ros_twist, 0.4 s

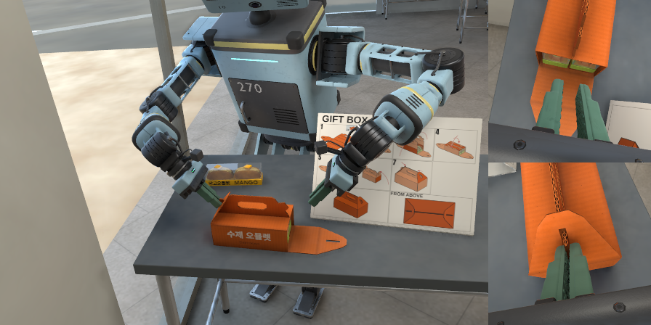R 562 85 105, -19 65 -74, 96 28 0, 3. L 492 338 137, 16 -59 -79, -96 -27 0, 16. Base. Camera 1326 672 732, -74 -47 -47, -50 86 -9

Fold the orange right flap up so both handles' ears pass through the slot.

right_twist: {linear: {x: 0.000, y: 0.000, z: 0.000}, angular: {x: 0.00, y: 0.00, z: 0.00}}
right_gripper: {position: 0.000}
left_twist: {linear: {x: -0.034, y: 0.111, z: -0.070}, angular: {x: 0.13, y: 0.04, z: 0.00}}
left_gripper: {position: 0.016}
cmd_vel: {linear: {x: 0.000, y: 0.000}, angular: {z: 0.000}}
